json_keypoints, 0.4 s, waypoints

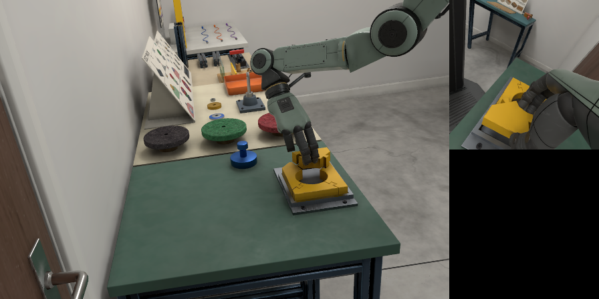R 511 -72 73, -20 -6 -98, -40 92 2, 44, tips 19 24 149, 30 89 150, 8 85 150, -13 51 67. Base. Camera 363 927 582, 32 -85 -43, -95 -30 -10
{"arm": {"points": [534.6, -64.2, 190.3, 523.7, -100.8, 72.2, 498.2, -42.5, 73.6], "thumb": [19.3, 24.1, 148.6], "index": [30.3, 88.5, 149.9], "middle": [8.3, 85.2, 149.6], "ring": [-13.4, 50.7, 67.4]}, "base": [0.0, 0.0, 0.000]}

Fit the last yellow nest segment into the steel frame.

{"arm": {"points": [535.3, -64.5, 178.8, 521.5, -94.2, 60.9, 502.0, -49.6, 61.9], "thumb": [23.3, 51.1, 141.6], "index": [29.4, 75.1, 147.2], "middle": [7.6, 72.7, 145.9], "ring": [-13.4, 51.7, 67.4]}, "base": [0.1, 0.0, 0.000]}
